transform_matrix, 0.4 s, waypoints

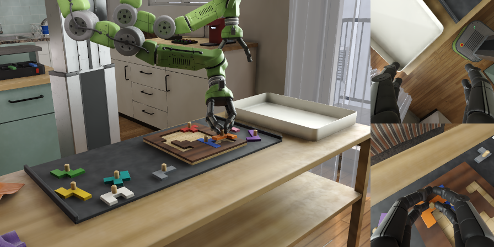R 615 -56 75, 42 -49 -77, -75 -66 1, 0, tips 18 -6 146, 18 7 146, -18 12 147, -18 -13 147. L 401 409 216, 9 -7 -99, -85 -52 -4, 126, tips 18 74 147, 18 -74 147, -18 -74 147, -18 74 147. Base. Camera 1186 -1064 484, -55 77 -32, 82 58 -2
right matrix: 0.509 -0.753 0.416 0.615 -0.572 -0.657 -0.490 -0.056 0.643 0.011 -0.766 0.075; gripper: 0.000; thumb: 0.018 -0.006 0.146; index: 0.018 0.007 0.146; middle: -0.018 0.012 0.147; ring: -0.018 -0.013 0.147
left matrix: 0.515 -0.852 0.095 0.401 -0.850 -0.522 -0.075 0.409 0.113 -0.042 -0.993 0.216; gripper: 0.126; thumb: 0.018 0.074 0.147; index: 0.018 -0.074 0.147; middle: -0.018 -0.074 0.147; ring: -0.018 0.074 0.147
base: 0.000 0.000 0.000

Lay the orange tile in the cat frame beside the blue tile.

right matrix: 0.513 -0.759 0.401 0.614 -0.583 -0.651 -0.486 -0.056 0.630 0.016 -0.776 0.069; thumb: 0.018 -0.003 0.145; index: 0.018 0.004 0.145; middle: -0.018 0.005 0.145; ring: -0.018 -0.006 0.144
left matrix: 0.515 -0.852 0.095 0.400 -0.850 -0.522 -0.074 0.409 0.112 -0.042 -0.993 0.216
